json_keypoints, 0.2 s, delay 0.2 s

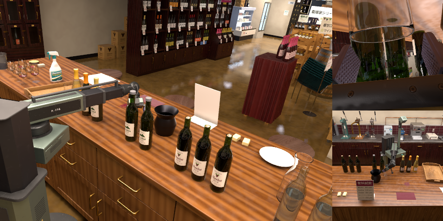R 440 -429 117, -60 -34 -72, 50 -87 -1, 94. Base. Camera -963 -772 852, 90 10 -43, 16 -98 9
{"arm": {"points": [512.4, -388.0, 203.4, 411.9, -379.7, 117.0, 468.9, -478.4, 116.3]}, "base": [0.0, 0.0, 0.000]}

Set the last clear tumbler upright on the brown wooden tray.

{"arm": {"points": [512.6, -388.0, 164.7, 411.9, -379.7, 78.4, 468.9, -478.4, 77.8]}, "base": [-0.1, -0.2, 0.000]}
